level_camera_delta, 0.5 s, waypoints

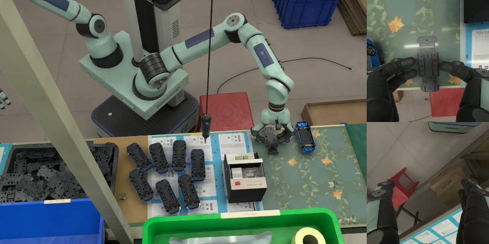R -877 1206 969, 0 100 0, 74 0 -67, 152, tips 0 -92 177, 15 90 178, -15 90 178. L 326 1282 747, 2 96 -27, -100 1 -4, 51, tips 0 37 161, 15 -36 163, -15 -36 163. Camera 1293, -3 83 55, 100 3 0

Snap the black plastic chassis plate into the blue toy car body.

R500500500 L500503500500500501490t500498498i500509498m500504498
